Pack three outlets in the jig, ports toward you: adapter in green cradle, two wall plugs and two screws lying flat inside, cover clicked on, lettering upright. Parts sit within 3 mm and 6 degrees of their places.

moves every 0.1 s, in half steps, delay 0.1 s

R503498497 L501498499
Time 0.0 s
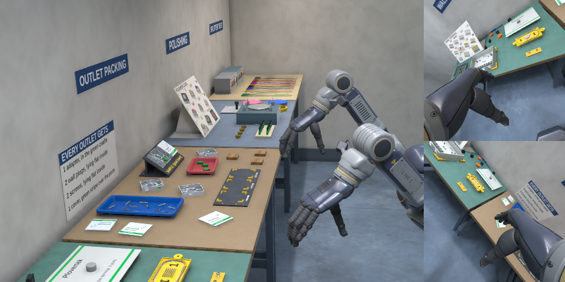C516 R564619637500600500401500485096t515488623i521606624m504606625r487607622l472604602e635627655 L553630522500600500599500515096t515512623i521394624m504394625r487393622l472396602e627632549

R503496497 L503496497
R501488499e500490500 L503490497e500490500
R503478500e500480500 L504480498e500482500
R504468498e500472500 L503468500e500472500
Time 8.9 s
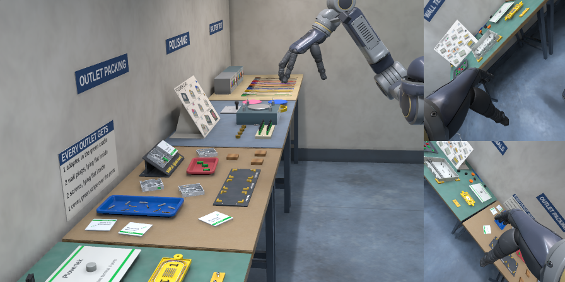C516 R564562637500600500401500485096t515488623i521606624m504606625r487607622l472604602e635570655 L584643430499600499593501463096t515512623i521394624m504394625r487393622l472396602e654642451

L511502496501500499500
hold
hold
R502526489500494500500 L503500500
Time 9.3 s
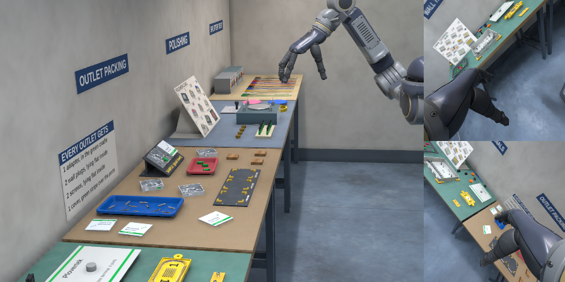C516 R564562637500600500401500485096t515488623i521606624m504606625r487607622l472604602e635570655 L586644429500600500593500464096t515512623i521394624m504394625r487393622l472396602e654642452

R499556477500490500500
R495582469500486500500
R495596463500482500500e508580491
R495602461500480500500e510582485
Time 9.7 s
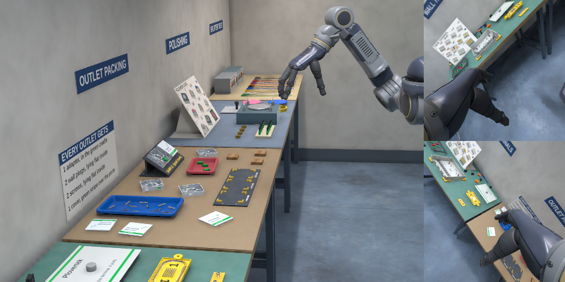C516 R563576632501600500403501476096t515488623i521606624m504606625r487607622l472604602e635580655 L586644429500600500593500464096t515512623i521394624m504394625r487393622l472396602e654642452

R496604459500480503500e511584478
R496604459500480503500e511586472
R496604459500480500500e511582467
R495604461500480500500e512578462
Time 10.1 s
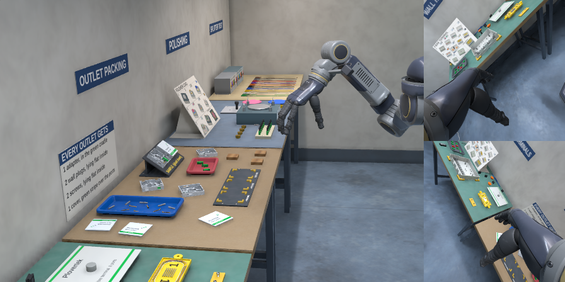C516 R561599623500600500408500462096t515488623i521606624m504606625r487607622l472604602e638598650 L586644429500600500593500464096t515512623i521394624m504394625r487393622l472396602e654643452

R495604461500480500500e510580455
R496604462500482500500e500592439
R495602461501482501500e500592431
R495600461501480501500e498586421
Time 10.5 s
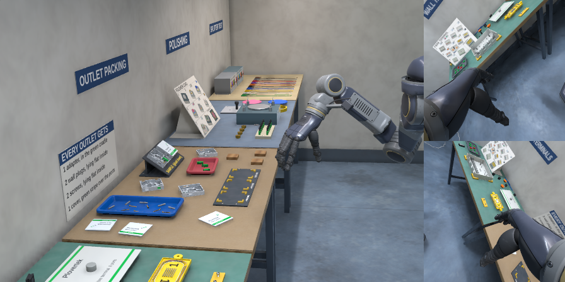C516 R559625614500600500415500447096t515488623i521606624m504606625r487607622l472604602e639622636 L586644429500600500593500464096t515512623i521394624m504394625r487393622l472396602e654642452

R496594465500482500500e498578415
R497576470500486500500e494562422
R500554479500490500500e495544439
R502526489e497522468 L503498500
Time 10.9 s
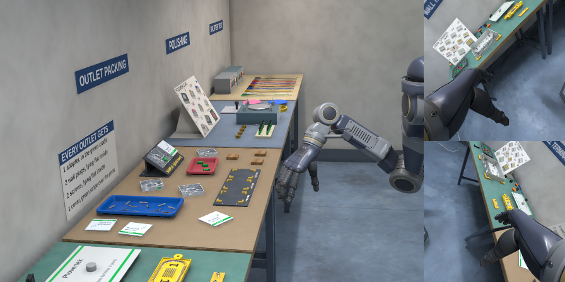C516 R558641608500600500421500438096t515488623i521606624m504606625r487607622l472604602e638634622 L586644429500600500593500464096t515512623i521394624m504394625r487393622l472396602e654642452

R503506497500498500500
hold
R501498501
hold
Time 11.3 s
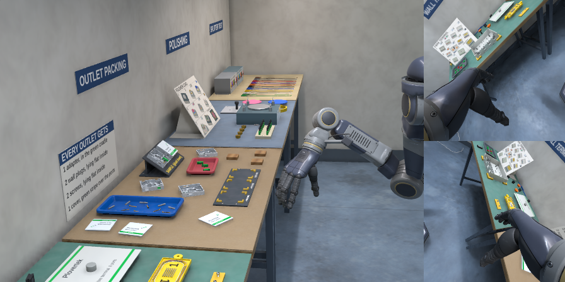C516 R558643607500600500422500437096t515488623i521606624m504606625r487607622l472604602e638636618 L586644429500600500593500464096t515512623i521394624m504394625r487393622l472396602e654642452

hold
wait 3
B501498499
B503491498
B505482496
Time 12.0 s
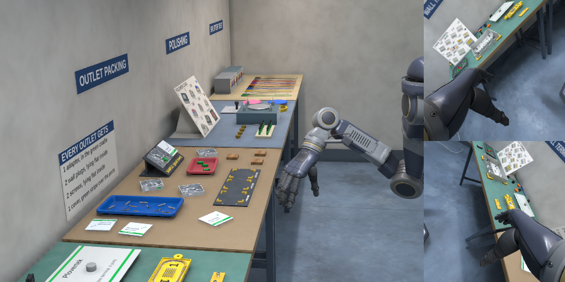C516 R558643607500600500422500437096t515488623i521606624m504606625r487607622l472604602e637636620 L586644430500600500593500464096t515512623i521394624m504394625r487393622l472396602e653642453

B508472493
B511464490
R501502508 B513456489
B515449487
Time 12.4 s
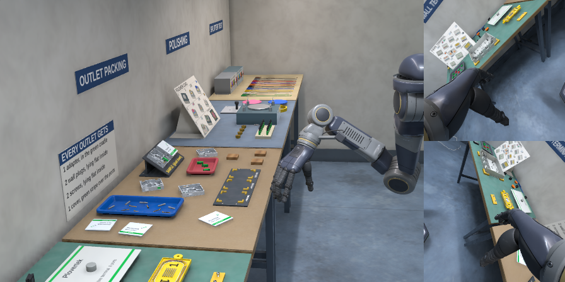C516 R555643619500600500421500439096t515488623i521606624m504606625r487607622l472604602e634636630 L579644441500600501593501462096t515512623i521394624m504394625r487393622l472396602e647642463

B516444486
B517440485
B518437484
B519436483
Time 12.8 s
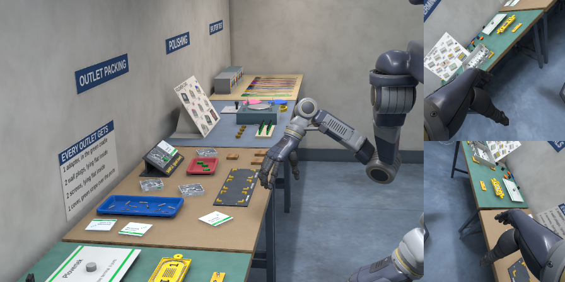C516 R548643647500600500419500442096t515488623i521606624m504606625r487607622l472604602e628636654 L565644468500600500591500458096t515512623i521394624m504394625r487393622l472396602e634642486

B519436483
B518437484
R503498500 B517440485
B516444486
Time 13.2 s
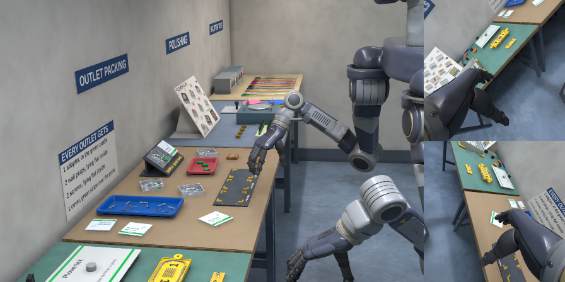C516 R542643680500600500416500446096t515488623i521606624m504606625r487607622l472604602e622636682 L549644500500600500589500454096t515512623i521394624m504394625r487393622l472396602e619642514

B515449487
B513456489
B511464491
B508472493
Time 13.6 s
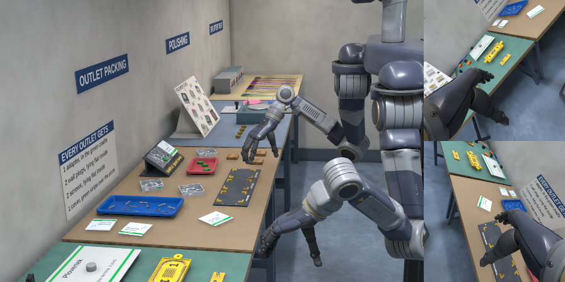C516 R538644709500600500413500450096t515488623i521606624m504606625r487607622l472604602e618636709 L537643529500600500586500450096t515512623i521394624m504394625r487393622l472396602e607642541

B506481495
B503491497
B502496498
B504492498
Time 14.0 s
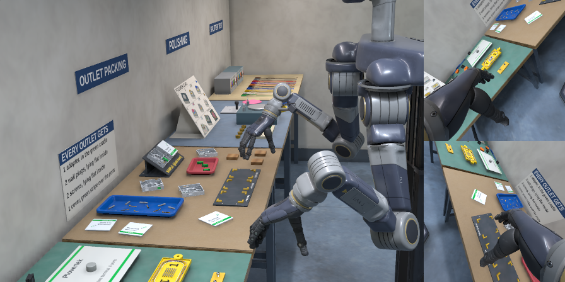C516 R537644717500600500413500451096t515488623i521606624m504606625r487607622l472604602e617636714 L534643537500600500586500449096t515512623i521394624m504394625r487393622l472396602e605642547

B509483496
B513473493
B517465490
L498496511498500499500 B521458488
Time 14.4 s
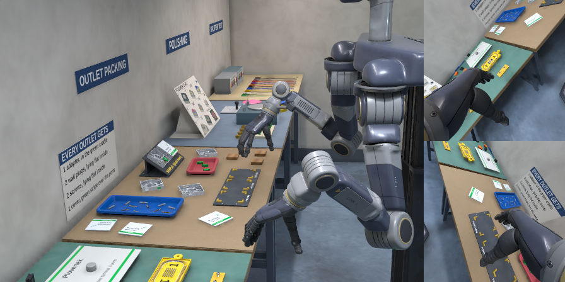C516 R535643723500600501412500452096t515488623i521606624m504606625r487607622l472604602e615636721 L530644543500600501585501448096t515512623i521394624m504394625r487393622l472396602e600642554

B524452487
L501500498 B526447486
B528444485
B529441484
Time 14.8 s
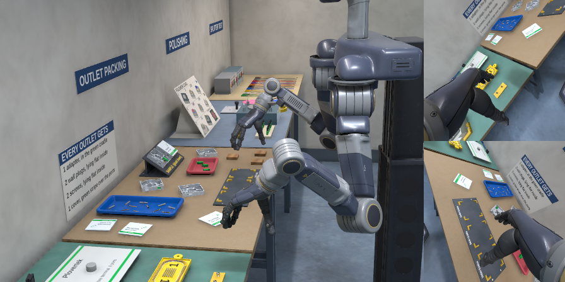C516 R529643748500600500410500456096t515488623i521606624m504606625r487607622l472604602e609636742 L517644569500600500583500444096t515512623i521394624m504394625r487393622l472396602e588642575

B529439483
B529439483
B529441484
B528444485
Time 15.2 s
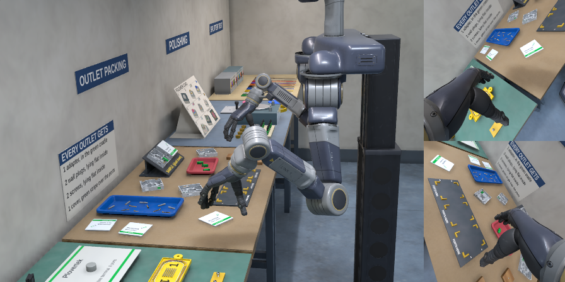C516 R523643780500600500408500460096t515488623i521606624m504606625r487607622l472604602e603636770 L502644602500600500580500440096t515512623i521394624m504394625r487393622l472396602e573642604

B526448486
B524453487
B521458488
B517465490
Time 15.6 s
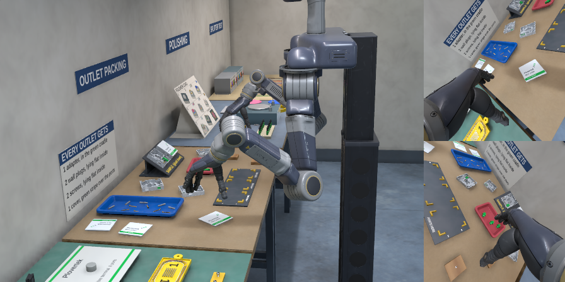C516 R519644808500600500407500464096t515488623i521606624m504606625r487607622l472604602e598636794 L490644631500600500577500437096t515512623i521394624m504394625r487393622l472396602e561642630

B513473493
B509482495
B505491497
hold
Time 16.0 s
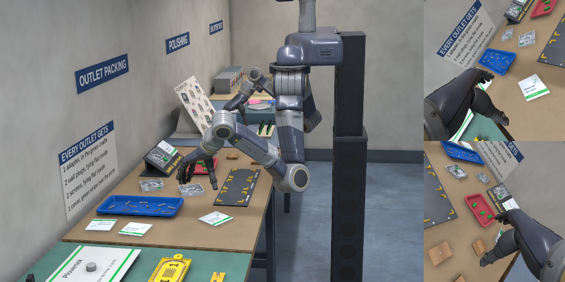C516 R517644824500600500406500467096t515488623i521606624m504606625r487607622l472604602e596636808 L484643648500600500576500435096t515512623i521394624m504394625r487393622l472396602e555642645

hold
hold
hold
hold
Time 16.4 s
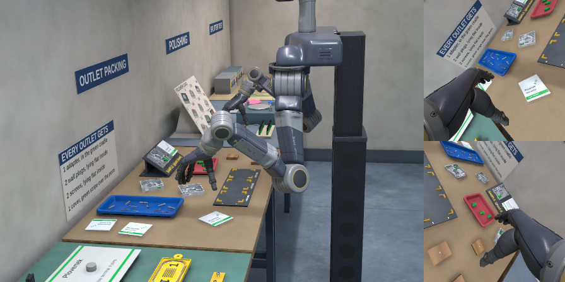C516 R517643823500600500406500467096t515488623i521606624m504606625r487607622l472604602e596636808 L484644646500600500576500435096t515512623i521394624m504394625r487393622l472396602e555642645

hold
hold
hold
E502501
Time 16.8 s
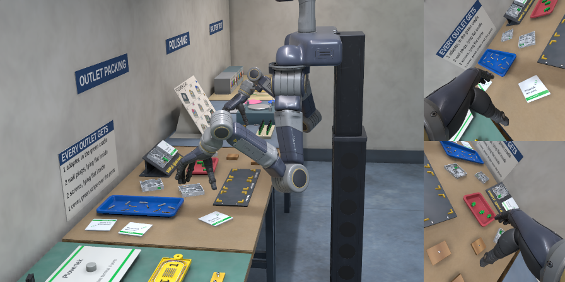C516 R517643824500600500406500467096t515488623i521606624m504606625r487607622l472604602e596636808 L483644647500600500576500435096t515512623i521394624m504394625r487393622l472396602e555642645

E517509
E544523
E578541
E608557
